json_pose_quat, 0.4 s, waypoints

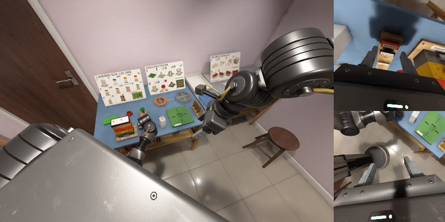R 373 35 482, -3 33 -94, 100 8 0, 74. L 467 410 60, 25 27 -93, -73 69 1, 60. Base. Head 28 50. Camera 118 37 840, 57 30 -77, 47 -88 0
{"right": {"position": [0.373, 0.035, 0.482], "rotation": [0.124, -0.668, -0.725, -0.113], "gripper": 0.074}, "left": {"position": [0.467, 0.410, 0.060], "rotation": [0.170, -0.388, 0.902, 0.076], "gripper": 0.060}, "base": [0.000, 0.000, 0.000], "head": [0.487, 0.871]}

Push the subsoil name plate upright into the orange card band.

{"right": {"rotation": [0.128, -0.668, -0.724, -0.115]}, "left": {"position": [0.468, 0.409, 0.040], "rotation": [0.162, -0.380, 0.908, 0.067]}, "base": [0.000, 0.000, -0.001]}
